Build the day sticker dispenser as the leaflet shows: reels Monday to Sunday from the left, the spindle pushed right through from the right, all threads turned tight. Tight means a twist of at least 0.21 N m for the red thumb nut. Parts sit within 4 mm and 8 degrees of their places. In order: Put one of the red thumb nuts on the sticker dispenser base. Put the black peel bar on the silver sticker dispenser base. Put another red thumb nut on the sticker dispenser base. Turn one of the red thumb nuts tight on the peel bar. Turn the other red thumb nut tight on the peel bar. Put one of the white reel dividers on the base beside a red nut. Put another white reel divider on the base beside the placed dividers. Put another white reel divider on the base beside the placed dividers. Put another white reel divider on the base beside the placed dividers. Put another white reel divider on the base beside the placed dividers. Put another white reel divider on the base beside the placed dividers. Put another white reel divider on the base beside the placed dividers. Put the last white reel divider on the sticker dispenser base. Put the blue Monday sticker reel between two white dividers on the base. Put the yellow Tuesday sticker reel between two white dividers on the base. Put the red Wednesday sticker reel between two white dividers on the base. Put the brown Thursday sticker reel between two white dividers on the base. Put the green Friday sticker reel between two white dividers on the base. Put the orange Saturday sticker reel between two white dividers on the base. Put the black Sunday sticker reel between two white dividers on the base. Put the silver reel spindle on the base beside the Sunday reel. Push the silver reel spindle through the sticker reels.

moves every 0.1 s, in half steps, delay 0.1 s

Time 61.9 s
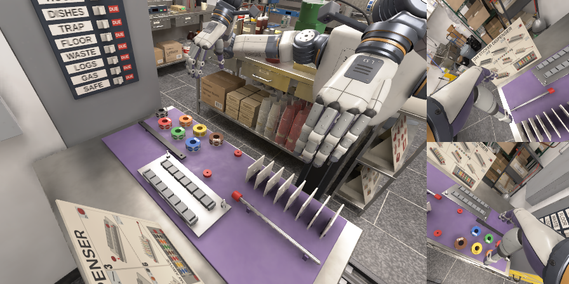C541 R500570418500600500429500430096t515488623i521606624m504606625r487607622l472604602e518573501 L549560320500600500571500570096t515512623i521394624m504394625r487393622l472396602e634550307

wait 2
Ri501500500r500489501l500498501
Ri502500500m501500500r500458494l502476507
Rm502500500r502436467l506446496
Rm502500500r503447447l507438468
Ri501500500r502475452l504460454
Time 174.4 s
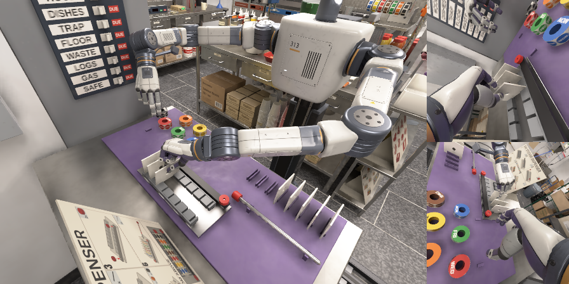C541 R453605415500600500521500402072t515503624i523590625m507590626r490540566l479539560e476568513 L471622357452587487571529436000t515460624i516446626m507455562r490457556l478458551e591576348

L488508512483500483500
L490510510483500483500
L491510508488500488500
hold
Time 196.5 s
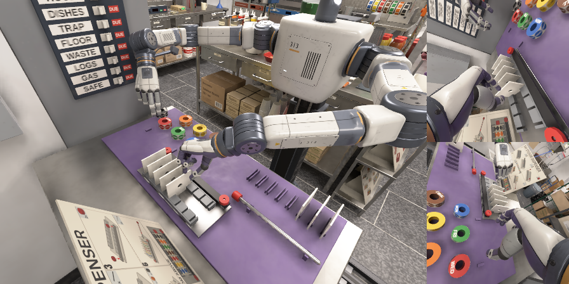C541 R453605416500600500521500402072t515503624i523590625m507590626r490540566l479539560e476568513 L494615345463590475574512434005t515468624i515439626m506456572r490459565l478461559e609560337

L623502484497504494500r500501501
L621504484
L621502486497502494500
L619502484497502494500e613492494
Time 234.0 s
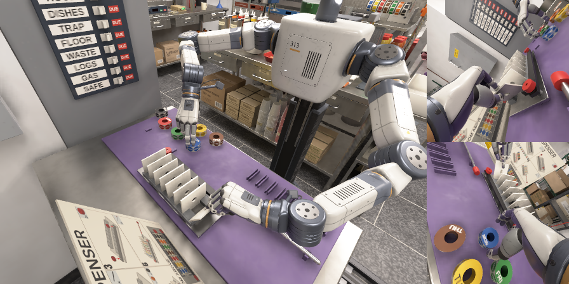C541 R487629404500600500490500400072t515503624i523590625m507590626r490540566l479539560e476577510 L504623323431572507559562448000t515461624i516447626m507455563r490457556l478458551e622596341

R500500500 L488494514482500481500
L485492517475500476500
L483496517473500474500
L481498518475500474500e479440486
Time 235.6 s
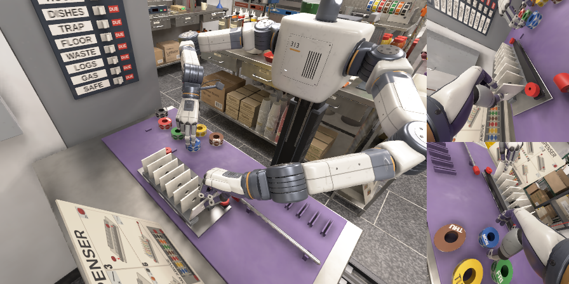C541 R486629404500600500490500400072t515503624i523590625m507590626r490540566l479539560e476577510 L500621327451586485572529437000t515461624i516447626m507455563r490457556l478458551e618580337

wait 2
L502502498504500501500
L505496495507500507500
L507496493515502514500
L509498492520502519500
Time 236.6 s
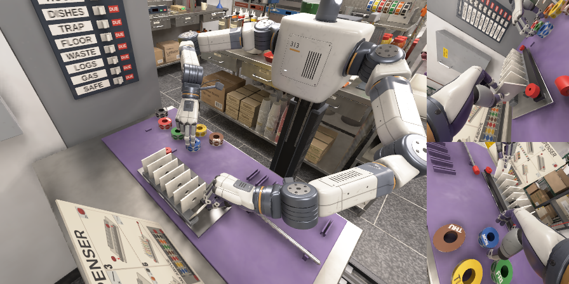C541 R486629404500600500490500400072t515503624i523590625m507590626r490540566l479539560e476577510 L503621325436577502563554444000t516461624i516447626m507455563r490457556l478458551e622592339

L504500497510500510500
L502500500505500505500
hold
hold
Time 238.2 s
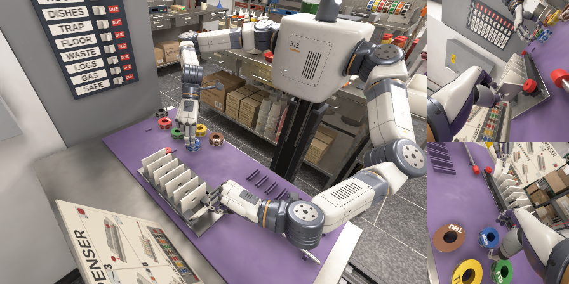C541 R486629404500600500490500400072t515503624i523590625m507590626r490540566l479539560e476577510 L504622324431572509555560442000t516461624i516447626m507455563r490457556l478458551e619595341

L502504498
L502504498
L504504497e504494497
hold
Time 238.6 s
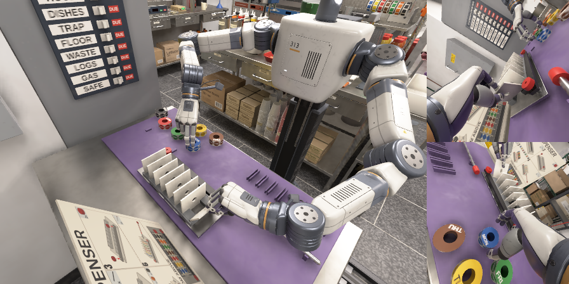C541 R486629404500600500490500400072t515503624i523590625m507590626r490540566l479539560e476577510 L504623323431572509555560442000t516461624i516447626m507455563r490457556l478458551e619595341

L500500500498500498500t502490496
L493498507490500490500
L488494512480500481500
L484492515475500476500
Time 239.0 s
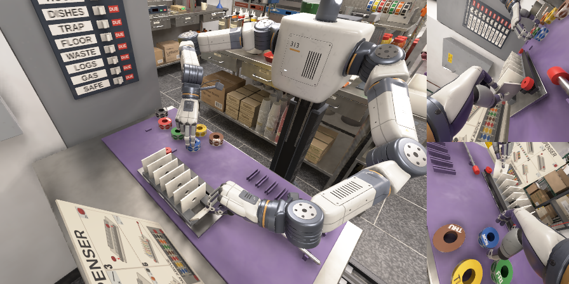C541 R486629404500600500490500400072t515503624i523590625m507590626r490540566l479539560e476577510 L504623324436576504559552438000t516461624i516447626m507455563r490457556l478458551e619592340

L483494517475500474500
L483496517475500474500
L485498517475500476500
L490500510483500485500
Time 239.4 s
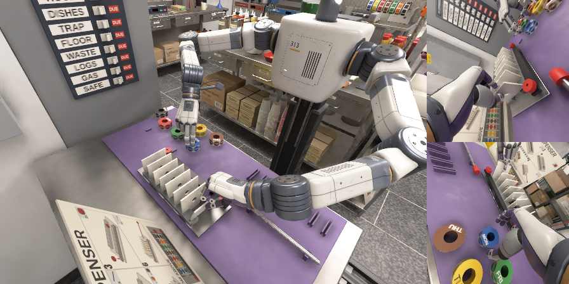C541 R486629404500600500490500400072t515503624i523590625m507590626r490540566l479539560e476577510 L501622327450586490566530431000t516461624i516447626m507455563r490457556l478458551e616583338

hold
hold
hold
Lt501491497
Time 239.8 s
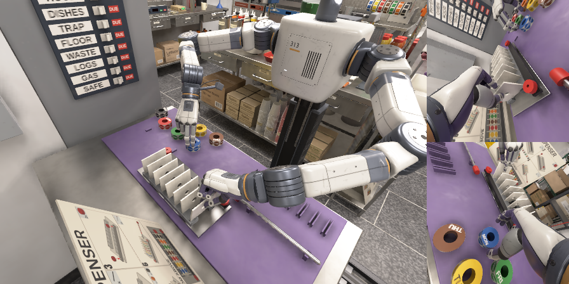C541 R486629404500600500490500400072t515503624i523590625m507590626r490540566l479539560e476577510 L500622327452587487566526430000t516461624i516447626m507455563r490457556l478458551e615581338

L500502500500500498500
L495504505492500491500e487478498
L488508510483500483500
L486512513480500481500
L488512510483500483500
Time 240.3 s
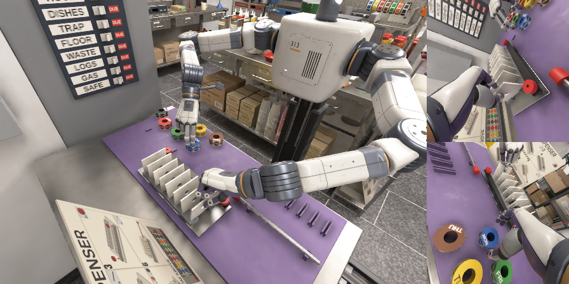C541 R486629404500600500490500400072t515503624i523590625m507590626r490540566l479539560e476577510 L499623328458589481568516428000t515461624i516447626m507455563r490457556l478458551e611576338

L495508505
L498502502
hold
L500502500
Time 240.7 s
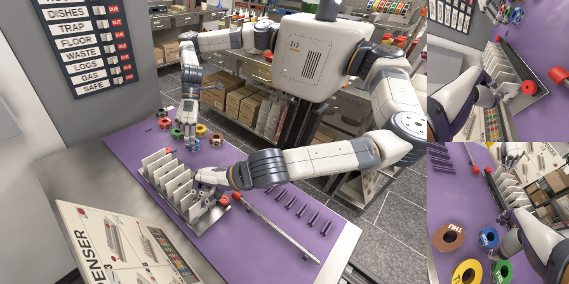C541 R486629404500600500490500400072t515503624i523590625m507590626r490540566l479539560e476577510 L498625329463590476569508428000t515461624i516447626m507455563r490457556l478458551e610574338

hold
hold
hold
R500518500 Lt501495499i501505498
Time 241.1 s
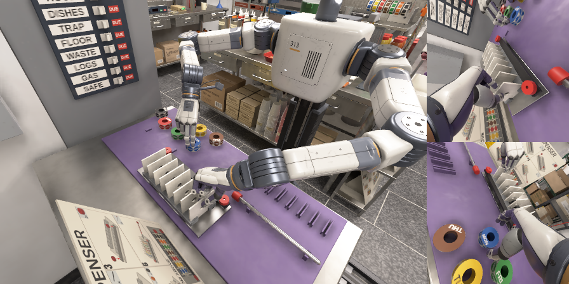C541 R486629404500600500490500400072t515503624i523590625m507590626r490540566l479539560e476577510 L498625329463590476569508428000t515461624i516447626m507455563r490457556l478458551e609574338

R500536500 Lt501500500i500501500
R500544502 Lt500502500i500498500
R500540500e502510498 Lt500504500i499496500
R502524500 Lt500507500i499490500m500501503r500501502l500501501
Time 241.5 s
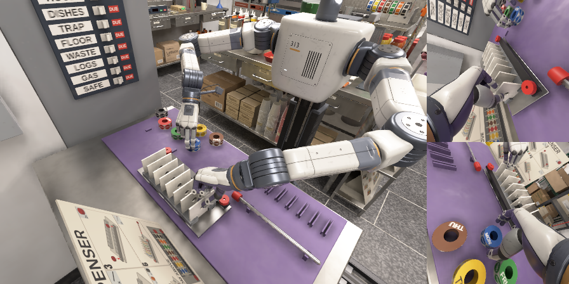C541 R486635404500600500490500400072t515503624i523590625m507590626r490540566l479539560e477579510 L498625329463590476569508428000t515463624i516446626m507455563r490457556l478458551e610574338

L500496500t500507500i498487500m500501506r500503503l501502505
L500474500t500504500i499491499r500501505l500502503
R500500500 L500450500t500500501i500499499m500501507r500501503l501502506
L500438500t500498500r500499505
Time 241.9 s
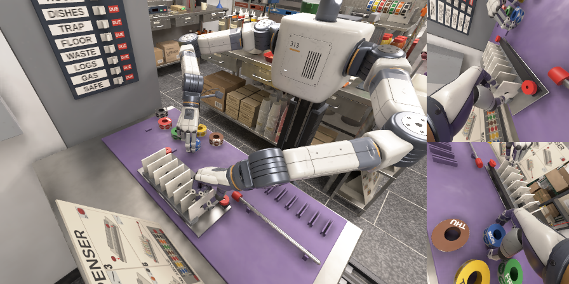C541 R487637404500600500490500400072t515503624i523590625m507590626r490540566l479539560e477579509 L498622329463590476569509428009t515469624i515436626m507456568r490459560l478460554e610572338

L500444500t500498500i500503500m499500505r500501505l501501504e503464495
L500468500r500501505e504474497
L500488500l500500501e498488498
Lm500500501l500500501e500500500
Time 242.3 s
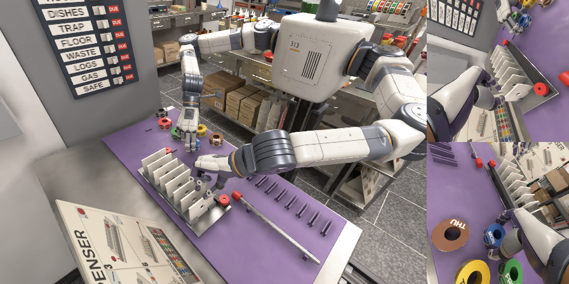C541 R487637404500600500490500400072t515503624i523590625m507590626r490540566l479539560e477580509 L498613329463590476569508428005t515468624i515439626m506456574r490460565l479461559e610568337

hold
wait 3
R500500502
R502500502
hold
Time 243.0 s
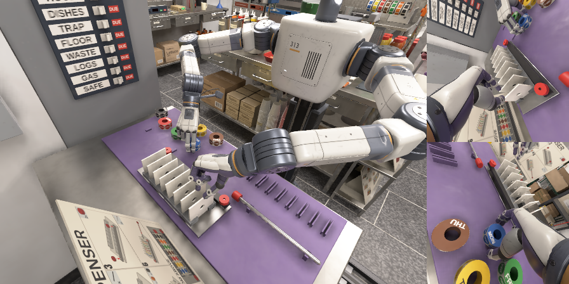C541 R487637404500600500490500400072t515503624i523590625m507590626r490540566l479539560e477580510 L498613329463590476569508428005t515467624i515439626m506456574r490460566l479461560e610568337

hold
hold
Rt500507500i500495500m500495500 Lt500512500i500489499
Lt500523500i499477499
Rm500495500 Lt500526500i499474500
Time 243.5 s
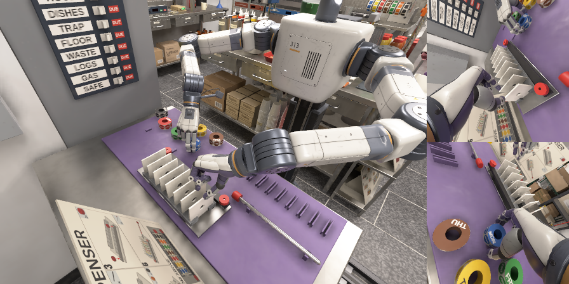C541 R487637404500600500490500400064t515508624i523587625m507586626r490540566l479539560e477580510 L498613329463590476569508428019t515477625i515430625m506456574r490460566l479461560e610568337

Rt500505500i500495500m500495500 Lt500518500i500482500
Rt500505500i500495500m500495500
Ri500495500m500495500
Rt500504500i500495500m500494499
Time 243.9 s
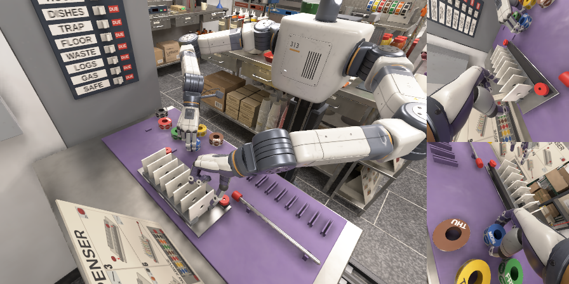C541 R487637404500600500490500400054t515512624i523581625m507581626r490540566l479539560e477580510 L498613329463590476569508428046t515495624i515412625m506456574r490460566l479461560e610568337

Rt500499500i500495500m500500499
Rt500501500i500499500m500499499
Rt501507500i500499500m500497500r500500499l500500499
Rt501513499i500497499m500494499r500500497l500500497
Rt501515499i500495500m500493499l501500497
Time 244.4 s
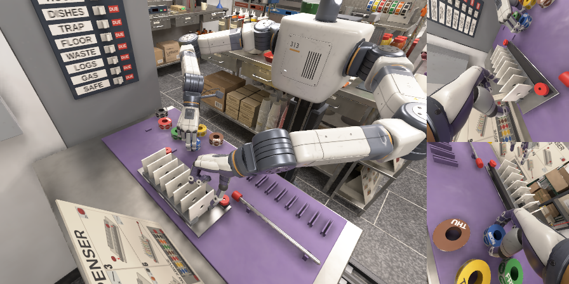C541 R487637404500600500490500400053t515512624i524580626m507581625r490540565l479539559e477580510 L498613329463590476569508428046t515495624i515412625m506456574r490460566l479461560e610568337

R500482498r500500497 L499498504504496501500
R498450498500504498500i499493500m499492499r500500497l501501497 L498494513511488504500
R497440496i499493499 L498492521517480505500
R500462498500504498500r500500497 L499490527522474508500
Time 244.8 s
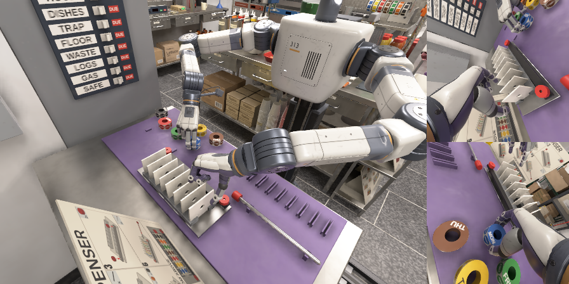C541 R486631404501600500489500401051t515513625i524579626m506580625r490540562l479539556e476577510 L498612331463590478572513432046t515495624i515412625m506456574r490460566l479461560e612568336

Rt500514498m500492498r500501497l500500498 L496488531526472509500
L496488531526470509500
Rr500501497l500500498 L494488532526470509500
L496488531526470509500
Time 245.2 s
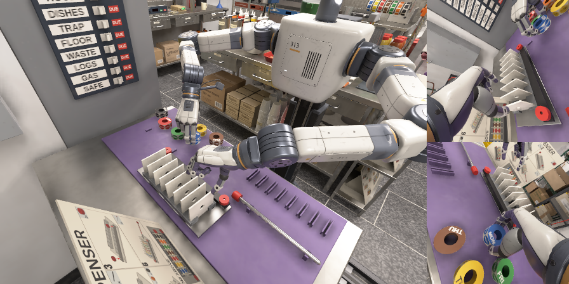C541 R487629403501600500488500401051t515513624i523579625m506580625r490541559l479540553e476577510 L497610337461591486583528451046t515495624i515412625m506456574r490460566l479461560e616567335

L496488531528470509500
Ri500495499r500501499l500501499 L496488531526470507500e509460496
R499488496501506496500 L497490529526470507500
R496468489502518487500e497496494 L498490531526470507500e506470499
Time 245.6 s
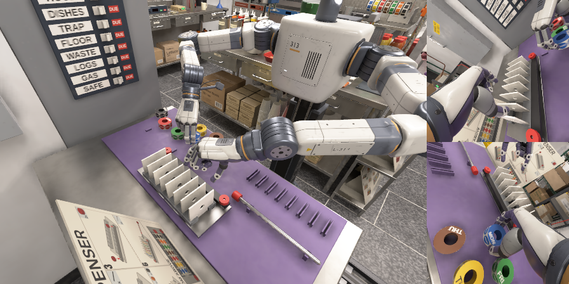C541 R487629403501600500488500401051t515513624i524579625m506580625r490541557l479540552e476577509 L496608344458591494588539475046t515495624i515412625m506456574r490460566l479461560e618560334

R493454483503528481500r499501499l500501499e494482481 L498492531528470509500e510514498
R492454479502532479500 L496490533528470509500
R492456477502534477500 L495490529526470509500
R492460479504534477500 L495488529526470509500
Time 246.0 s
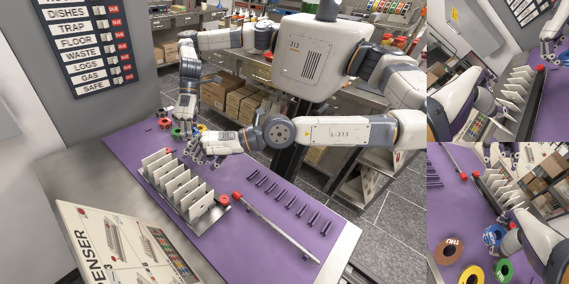C541 R486620400514599500470504405051t515513624i524579625m506580625r490542556l478542551e475574505 L495606351453588502588547500046t515495624i515412625m506456574r490460566l479461560e620567334

R492460481504534477500 L495488529526468509500
R492462481502534479500 L496488531526468509500
R492462481502534479500 L496490531526470509500
R492462481502534477500 L496490533526470509500
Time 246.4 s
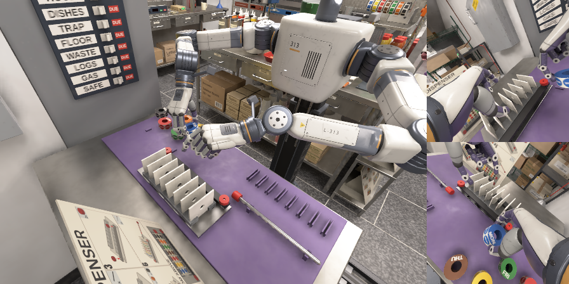C541 R485612396529596496449512415051t515513624i524579625m506580625r490542556l478542551e475572501 L494603357447584507582550527046t515495624i515412625m506456574r490460566l479461560e620582337

R492462481504534477500 L496490531526470509500
R492460481502532477500 L496490533526470509500
R492460481502532479500 L496490533526470509500
R493462483504534477500 L496490535526470509500
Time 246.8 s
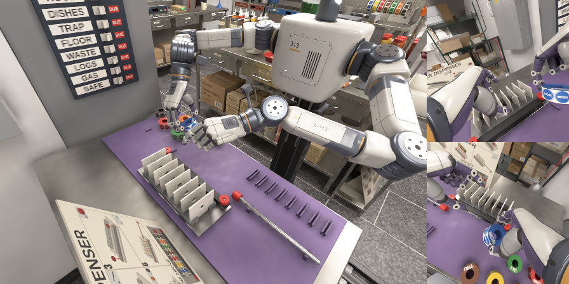C541 R484604392542590490434523429051t515513624i524579625m506580625r490542556l478542551e474570497 L493601363440579511571547553046t515495624i515412625m506456574r490460566l479461560e616592341

R493462483504534477500 L496490533526470509500e466534527
R495464483502534477500e499478482 L496490533526470507500
R494462481502534479500e500480478 L496490533526470507500
R495462483502534479500e500482480 L496492535526470509500
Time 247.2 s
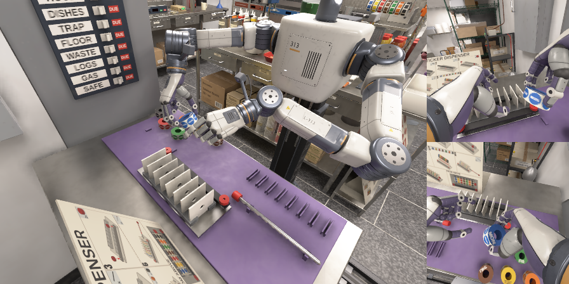C541 R483597388553583480423536447051t515513624i524579625m506580625r490542556l478542551e474566492 L492599370433573511555539574046t515495624i515412625m506456574r490460566l479461560e609599347

R499468482502532479500 L496490533526470509500
R506482479502530479500 L496492535526470507500
R518500474503522483500 L496490531524472508500
R526524477501512492500 L496492525520478507500
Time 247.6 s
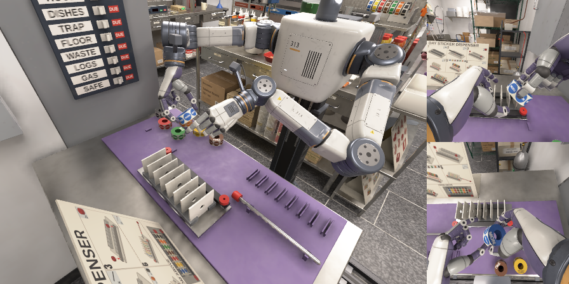C541 R484591384559575470420548464051t515513624i524579625m506580625r490542556l478542551e475565488 L491596377426567509536527589046t515495624i515412625m506456574r490460566l479461560e600605355

R527532483500504498500 L497496517513484504500
R519522490
hold
L500500500500500500500
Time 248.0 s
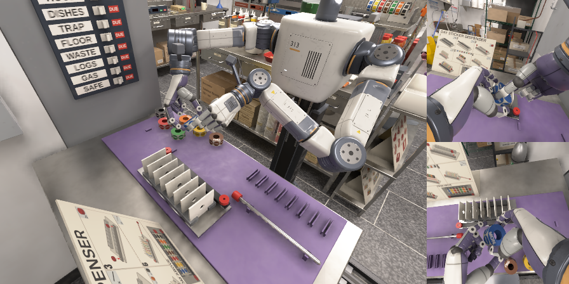C541 R488596380559574468420550467051t515513624i524579625m506580625r490542556l478542551e475567486 L491595379424564507527521594046t515495624i515412625m506456574r490460566l479461560e597606358

hold
Lt500496500i500505500
L500500502500502500500
L501500504498504500500t500496500i500505500
L503500504498504500500t500496500i500505500
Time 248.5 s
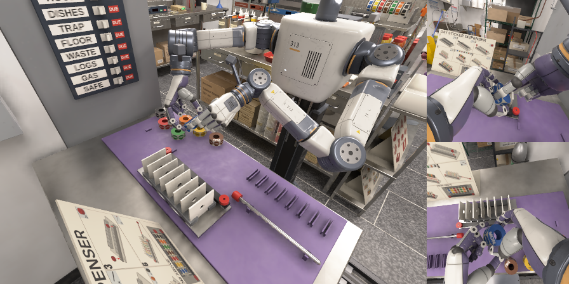C541 R488596381559574468420550467051t515513624i524579625m506580625r490542556l478542551e475567486 L491595380424564508528521594040t515492624i515416625m506456574r490460566l479461560e597606358

Li500505500
Lt500496500i500505500
Lt500496500i500499500
Li500499500
Lt500498500i500504500
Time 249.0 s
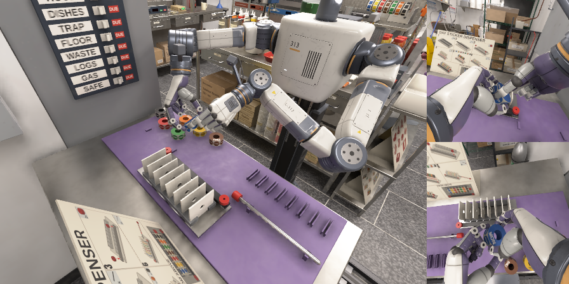C541 R488596381559574468420550467051t514513624i524579625m506580625r490542556l478542551e475567486 L491595380424564509528521593035t515487625i515418625m506456574r490460566l479461560e598606358

Ri499494500m501492498r500501500 Lt501494499i501511499m500500497r500500498l500499498
Lt501489499i501516498r500500497l501500497
Lm500500497
Rt501508499i499497499m500496499 Lt500487499i501515499m500500497r500500497l501499497
Rt500501500i500500499m499500500r500499500 Lm500500497r500500497l501500497
Rt500498500i500502500m499502500 Lm500500497
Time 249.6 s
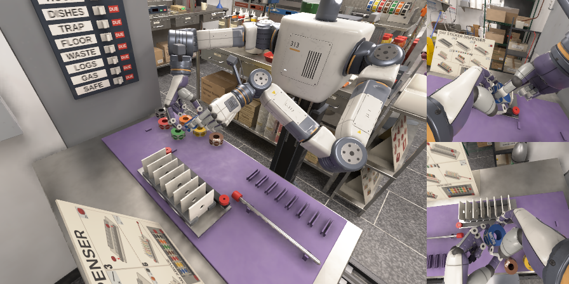C541 R488596381559574468420550467052t514513624i523579625m507580625r490543556l478542551e475567486 L491595380424564508528521593034t515487624i515420625m506456570r490460563l479460556e598606358

Rt500496500i500504500m500504500 Li501515498m500500497r500500497l500500498
Rt500491500i500510500m500509500r500499502l500499501
Rt501491500i500510500m500510500r500499504l500499504 Lm500500497r500500497l500500498
Rt501494500i500507500m500506500l500499503
